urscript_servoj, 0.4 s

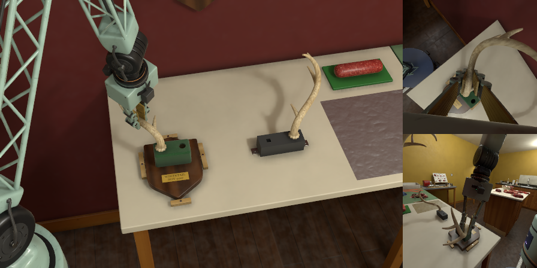R joints -31 26 140 71 11 -156, 467 336 157, 7 25 -97, 88 44 18, 19. Torso joints 193. Camera 188 -734 1312, 27 60 -75, 90 -43 -2
servoj([-0.5467, 0.4488, 2.4373, 1.2311, 0.1891, -2.7142])
rq_move(228)
set_torso([0.193])

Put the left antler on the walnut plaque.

servoj([-0.5466, 0.4495, 2.4392, 1.2538, 0.1877, -2.7364])
rq_move(194)
